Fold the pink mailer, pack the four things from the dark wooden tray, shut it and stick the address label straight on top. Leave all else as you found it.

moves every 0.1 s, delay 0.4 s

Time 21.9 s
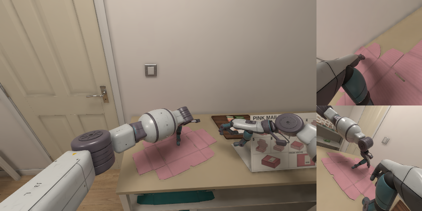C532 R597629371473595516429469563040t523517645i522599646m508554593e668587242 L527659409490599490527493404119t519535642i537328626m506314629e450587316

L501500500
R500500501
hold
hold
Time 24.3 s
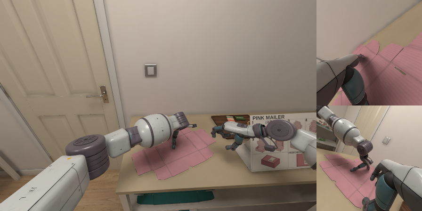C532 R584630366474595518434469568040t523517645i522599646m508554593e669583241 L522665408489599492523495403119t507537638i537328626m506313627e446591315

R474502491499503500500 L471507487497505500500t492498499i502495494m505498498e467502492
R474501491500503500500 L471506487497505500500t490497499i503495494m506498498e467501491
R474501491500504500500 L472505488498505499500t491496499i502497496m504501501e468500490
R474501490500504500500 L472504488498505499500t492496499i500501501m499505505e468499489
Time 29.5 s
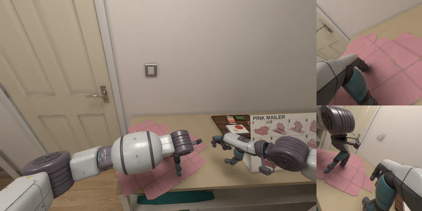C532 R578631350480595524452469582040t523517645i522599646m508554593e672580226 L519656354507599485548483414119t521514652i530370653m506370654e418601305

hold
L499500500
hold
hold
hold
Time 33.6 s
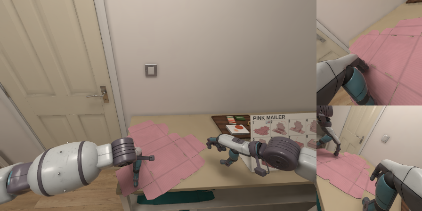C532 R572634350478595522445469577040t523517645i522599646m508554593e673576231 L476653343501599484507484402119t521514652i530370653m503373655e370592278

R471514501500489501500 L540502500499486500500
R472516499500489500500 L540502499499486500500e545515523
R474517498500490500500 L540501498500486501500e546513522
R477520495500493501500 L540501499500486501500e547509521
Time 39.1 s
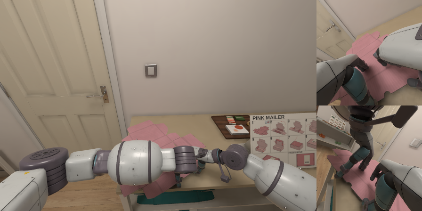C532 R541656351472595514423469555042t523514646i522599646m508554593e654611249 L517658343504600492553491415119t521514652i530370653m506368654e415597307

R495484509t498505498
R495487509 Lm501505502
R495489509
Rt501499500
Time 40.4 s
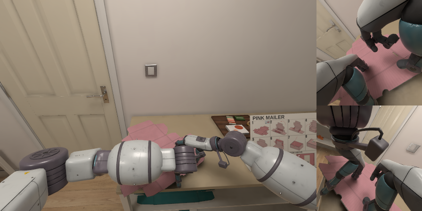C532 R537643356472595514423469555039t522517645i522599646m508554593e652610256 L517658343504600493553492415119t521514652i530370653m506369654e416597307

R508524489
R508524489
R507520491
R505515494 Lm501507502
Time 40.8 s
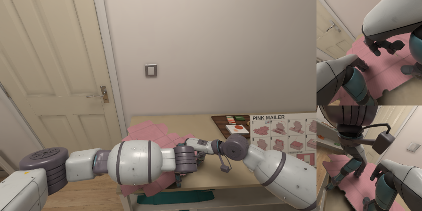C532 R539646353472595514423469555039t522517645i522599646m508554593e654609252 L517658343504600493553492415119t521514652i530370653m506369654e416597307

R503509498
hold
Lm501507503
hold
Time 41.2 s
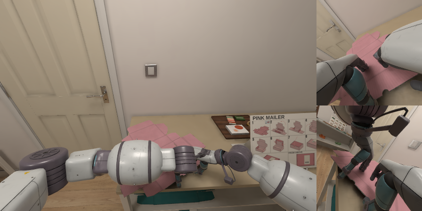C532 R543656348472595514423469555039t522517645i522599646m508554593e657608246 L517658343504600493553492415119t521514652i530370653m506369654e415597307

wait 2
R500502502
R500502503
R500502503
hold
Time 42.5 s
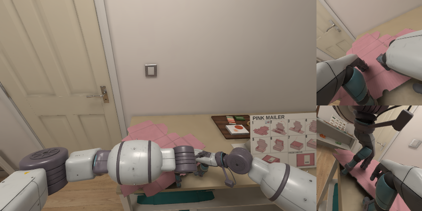C532 R543657348472595514423469555039t522517645i522599646m508554593e657608246 L517658343504600493553492415119t521514652i530370653m506369654e415597307

R500501502
R500501502t501499501 Lm500508502
hold
hold
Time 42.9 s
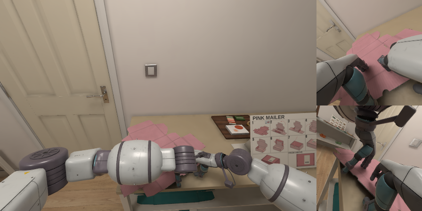C532 R543659348472595514423469555039t522518644i522599646m508554593e657608245 L517657343504600493553492415119t521514652i530370653m506369655e416597307

hold
hold
hold
R497502506
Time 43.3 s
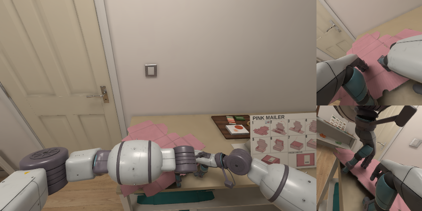C532 R543659348472595514423469555039t522517645i522599646m508554593e657608245 L517658343504600493552492415119t521514652i530370653m505370655e416597307

R491503515t501498500 Lm501507502
R489504519t500499500
R493504512
R499502503t499499500 Lm501508503
R501499500
R500496501t499498501
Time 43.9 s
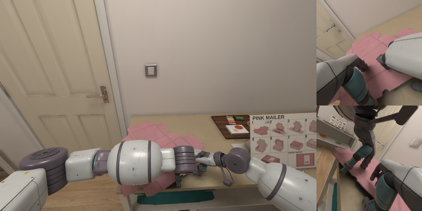C532 R541659351472595514423469555039t523517645i522599646m508554593e653612249 L517658343504600493552492415119t521514652i530370653m506369654e415597307

R499492503t500500501
R498489505
R497487506t500501500
R496485508
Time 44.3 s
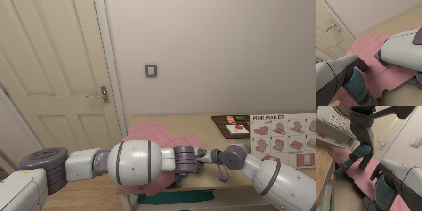C532 R540659352472595514423469555040t522517645i522599646m508554593e653612249 L517658343504600493552492415119t521514652i530370653m506369654e415597307

R495482510t500502499
R493481512
R493484512
R494486512t499503499
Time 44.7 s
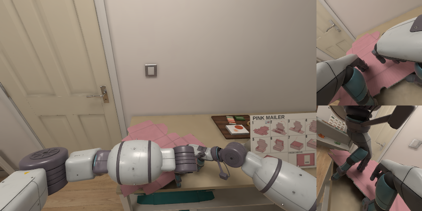C532 R540654353472595514423469555041t522515646i522599646m508554593e653612251 L517658343504600493552492415119t521514652i530370653m506370654e415597307

R495487511 Lm501508504
R496490508
R498496505t499503499
Lm501508503
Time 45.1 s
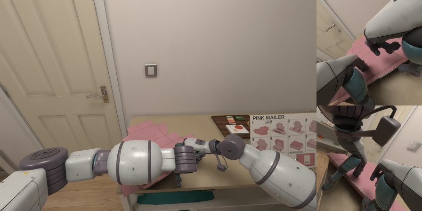C532 R537646358471595514423469555041t523515646i522599646m508554593e650612256 L517658343504600492553492415119t521514652i530370653m506369654e415597307

hold
hold
Rt498502499 L499514500491500494500t500494501i500505501m501506501
L499513502490499493500t500490501i500509501m500507500
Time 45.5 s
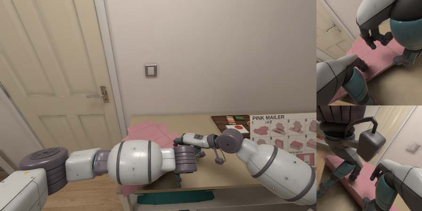C532 R536643360472595514423469555040t523516645i522599646m508554593e650612259 L517658343504600493553492415119t521514652i530370653m506369655e415597307

L499515502492499495500t500488501i500511501m500509500
Rt498502499 L499516501495500497500t500489500i500510500m500511501
R500503502500499500500 L499515500t500489500i500510500m500513502
L498514500t500489500i500512500m500515502
L498514500t500489500i500514500m500515502
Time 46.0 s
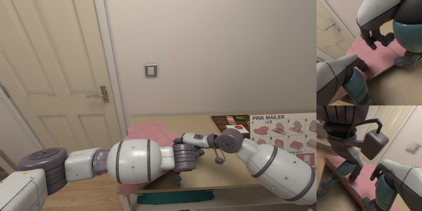C532 R535643360472595514423469556040t522517645i522599646m508554593e649612259 L517657344505599491553489416115t521508653i530376654m506371654e415597306

R501500502 L499514499493500495500i500515501m500515502
R509491499500499500500 L500514498t500494500i500513501m500515502
R518481498500497500500 L500514498492501496500t500496501i500507501m500514502
R527482508500493497500 L500514498491501495500t500497500m500514501
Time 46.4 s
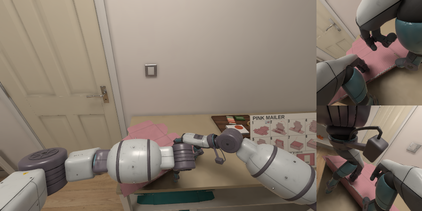C532 R535643360472595514422469555039t522517645i522599646m508554593e649612259 L516658345505600492554491416093t522494653i530385654m505377653e415597306

R530490519501490495500t501499501 L500513499490500494500t500501500i500505500
R526495523501490496500t501498501 L499514501490500494500t500502500i500505500m500511501
R519498519500492497500 L498514502489500495500m500504500
R510500511 L497514501489500495500i501506501m500504500
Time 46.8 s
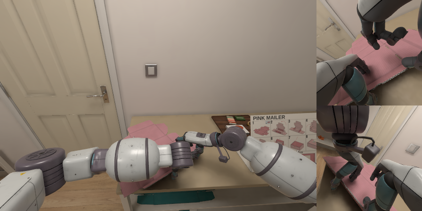C532 R539638359472595513421469554038t521518644i522599646m508554593e653608258 L515658346506599491553489416078t522487653i530394655m505384653e414597306

R504500504 L497514501489501495500t500493500m500501500
R501501501500500499500 L498514501489501495500t501480498i501512500m500505499
L498514501489500496500t502468496i501519499m501508499
L498515501489501496500t501472496
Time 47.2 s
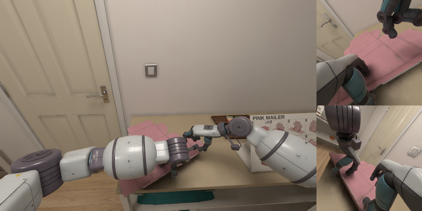C532 R550634367476596511413473542039t521517645i522599646m508554593e653603263 L515657348511598485553482417073t521490653i529395654m505398654e411597305

L499514500489501496500i500518498m500509499
L498511501491500496500t500495500i500506500m500507501
R500501501 L498510502492500496500t500500501i500500501e495502497
L497508502492500496500t500502501i500497502
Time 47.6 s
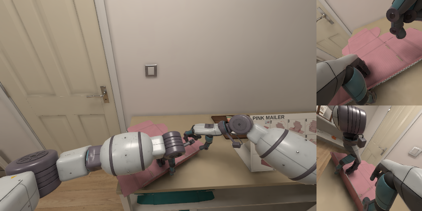C532 R551634367477597511413474541040t522517645i522599646m508554593e654603264 L513657349515597480552475418053t522476652i529401654m506403653e410597304

L498508501493500496500t500502501m500500502
Lt499502501i500495502
Lt499503501i500493502m500497503
Li500492502
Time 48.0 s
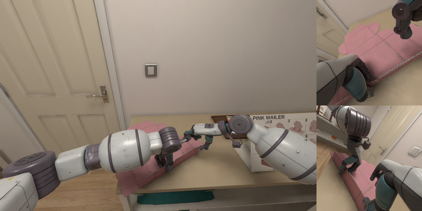C532 R551634367477597511413474541040t522517645i522599646m508554593e653603263 L513658350519594471550465421027t522466652i530420652m506416652e408597303

Lt500502500
Li500492502
L500507498t500497500i500494502
L500503498t501486497i500501500m500500501
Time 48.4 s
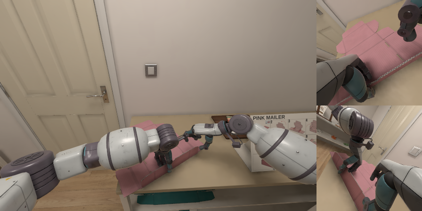C532 R551634367477597511413474541040t522517645i522599646m508554593e653603263 L513658350521592468549462422030t522470653i530421652m506418652e407597303

L500498498t502475494i500508498m500504500
L499493499t503472491i500513496m500507498
L499489500
L500493499500500500500t501487496i500515496m500508498
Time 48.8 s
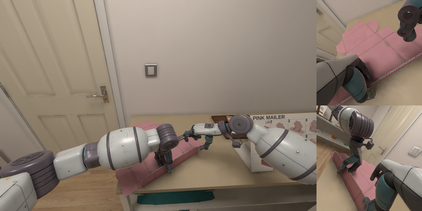C532 R551634367477597511413474541040t522517645i522599646m508554593e653603263 L513657350521592467549461422033t522472653i530420653m506417652e407597303

L501498498502500501500i499515496m500507499
L502500498503500502500t500489497i499515495m500508499
L502500498503500502500t501485495i499516494m500507498
L501501498502500502500t501484494m500507498
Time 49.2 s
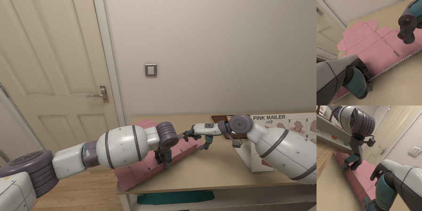C532 R551634366477597511413474541040t522517645i522599646m508554593e653603263 L513654349521592467549461422005t524449647i530425652m506422651e407596303

L501501498502500502500t501483494i500515495m500507498
L501501498503500502500i500515495m500507498
L501501498503500502500t502482493i500516494m500508497
L501501498503500502500t502481493i500517494
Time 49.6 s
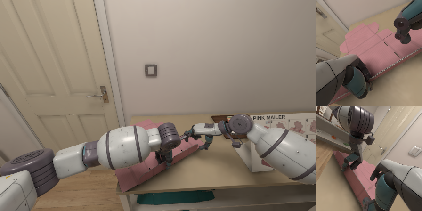C532 R551634366477597511413474541040t522517645i522599646m508554593e653603263 L513654348519594471550465421002t523450649i529429652m506426652e408596303

L501501498502500502500m501508497
L502501498503500502500
L502501498503500502500t502479492i500518493m501509498e502496502
L502501497503500502500
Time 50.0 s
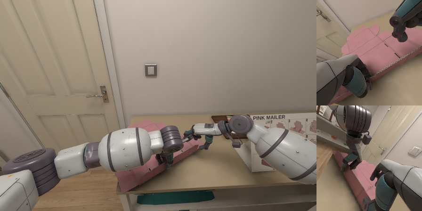C532 R551634367477597511413474541040t522517645i522599646m508554593e653603263 L513654348516596475551471419001t523450649i529429653m506428653e409596304

L501500498503500502500
L501501498503500501500t501477491i499519492m500509496
L501501498503500501500
L501502498503500502500
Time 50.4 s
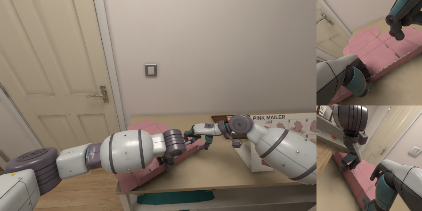C532 R551635367477597511413474541040t522517645i522599646m508554593e653603263 L514654347512597480552476418000t523450650i530430653m506429653e410595305

L501502498503500502500i500520492m500510496
L501501499503500502500
L501501499502500502500
L500501499501500501500t502476489
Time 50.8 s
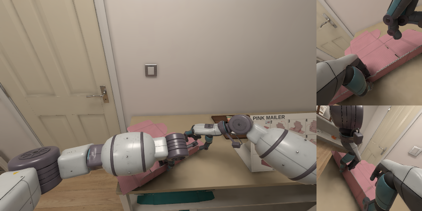C532 R551635367477597511413474541040t522517645i522599646m508554593e653603263 L514655347509598485552483417000t523450651i529431654m506430654e411595305

L500501500
L500501500
hold
R499501499 L499501500
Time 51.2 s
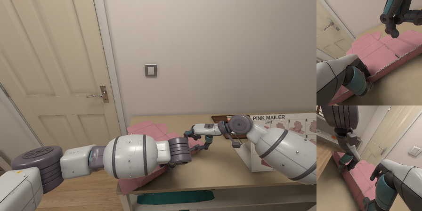C532 R551635367477597511413474541040t522517645i522599646m508554593e653603263 L514655347507599489553488416000t522450651i530431654m505430654e412595306

R496501496500502500500 L495501499500502500500
R492500493500505500500 L489501499500505500500
R488500488500508500500 L482500499500508499500
R484500485500510500500 L478500498500510498500e470490491
R481500484500510500500 L476501498499510499500
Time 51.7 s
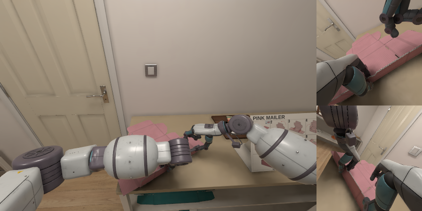C532 R550635366477597511413474542040t522517645i522599646m508554593e653603263 L514655346506599490553488416000t523450651i530431654m505430654e411595305

R481500484500510500500 L476501498499510499500
R481500484500510500500 L477501499500510499500t501476490i499520491m501510495
R481500484500511500500 L477501500500511499500
R479500484500511500500 L477501500499511498500e469489485
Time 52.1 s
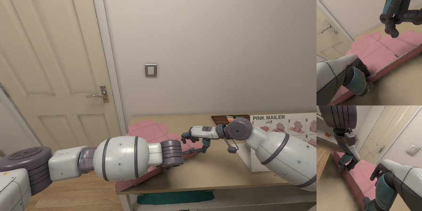C532 R545635361478597514419474552040t522517645i522599646m508554593e655603260 L506655346505599490542489410000t523450651i530431654m505431654e400591302

R479500485500510500500 L476501500499510498500e470488484
R478500486500510500500 L476501500500510499500e471489483
R479500486500510499500 L478502500500510499500e474491483
R483501488500508499500 L482502500499508499500
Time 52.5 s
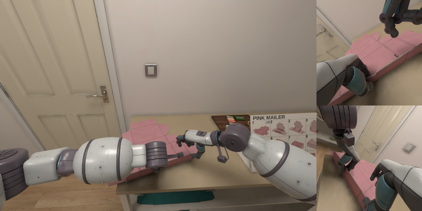C532 R538635355480597516426474563040t522517645i522599646m508554593e653607258 L497656345504599490529489405000t523450651i530431654m505431654e391589297

R488500492500506500500 L487500501499506499500
R494500496 L494500501500503499500
hold
hold
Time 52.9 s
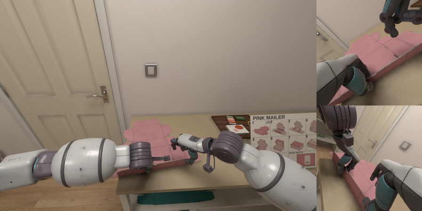C532 R528635349483597519438475574040t522517645i522599646m508554593e645619257 L487656345504599489513489401000t523450651i530431654m505431654e377584290

hold
hold
hold
hold
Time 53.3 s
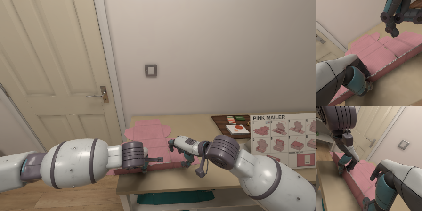C532 R526635347484597520441474577040t522517645i522599646m508554593e643622257 L484656346504599490509489401000t523450651i530431654m505431654e375583288

R500499499
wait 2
R500500501 Lt500478491i499519491
R504500507500497500500 L500499500t500489496i500509496m501505498
R508500514500495500500 Lt501500500i501500500m500500501
